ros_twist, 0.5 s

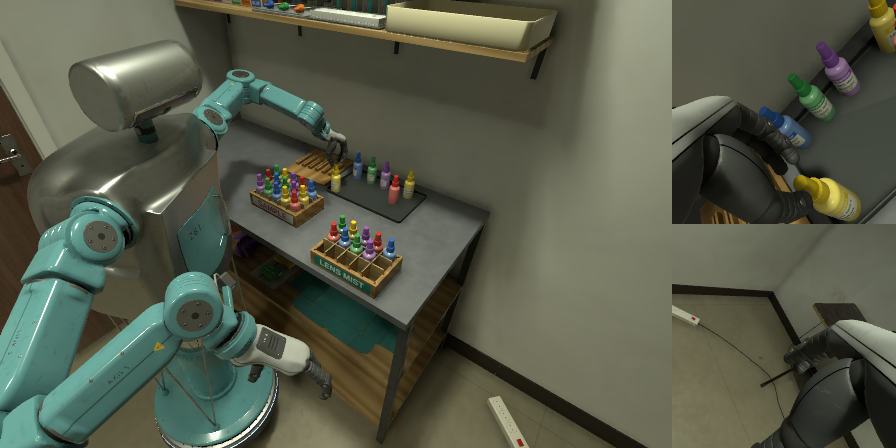R 439 -349 200, 0 0 -100, 100 0 0, 96, tips 15 -12 123, 21 106 124, 4 106 125. L 396 519 133, 0 0 -100, -59 -81 0, 27, tips 15 -26 124, 24 -67 125, 7 -67 125. Base. Camera 548 -621 752, -10 78 -62, 99 14 1

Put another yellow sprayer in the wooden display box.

right_twist: {linear: {x: 0.000, y: 0.000, z: 0.000}, angular: {x: 0.00, y: 0.00, z: 0.00}}
right_gripper: {position: 0.096}
right_thumb: {thumb_x: 0.000, thumb_y: 0.000, thumb_z: 0.000}
right_index: {index_x: 0.000, index_y: 0.000, index_z: 0.000}
right_middle: {middle_x: 0.000, middle_y: 0.000, middle_z: 0.000}
left_twist: {linear: {x: 0.001, y: 0.002, z: -0.090}, angular: {x: 0.00, y: 0.00, z: 0.00}}
left_gripper: {position: 0.027}
left_thumb: {thumb_x: 0.000, thumb_y: 0.000, thumb_z: 0.000}
left_index: {index_x: 0.000, index_y: 0.000, index_z: 0.000}
left_middle: {middle_x: 0.000, middle_y: 0.000, middle_z: 0.000}
cmd_vel: {linear: {x: 0.000, y: 0.000}, angular: {z: 0.000}}
